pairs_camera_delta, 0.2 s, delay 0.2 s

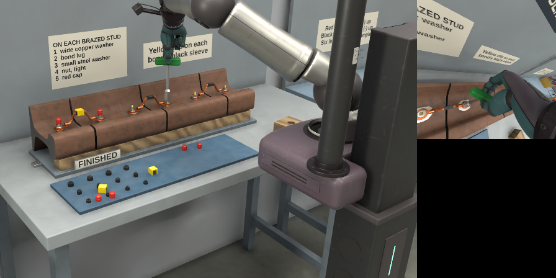R -127 -249 1734, -5 91 41, -4 -41 91, 14, tips 14 33 124, 22 61 125, 6 62 125, -10 43 56, -22 42 51. Base. Camera 1539, 4 -91 -41

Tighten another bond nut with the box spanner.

position x=+0 y=-5 z=-2 rotation rx=+0.0 ry=+11.5 rz=+4.4 grip=-14 thumb thumb_x=+4 thumb_y=+30 thumb_z=-13 index index_x=-1 index_y=-15 index_z=-6 middle middle_x=-1 middle_y=-14 middle_z=-7 ring ring_x=+0 ring_y=+0 ring_z=+0 little little_x=+0 little_y=+0 little_z=+0 | base forward=+0 left=+0 turn_left=+0.0
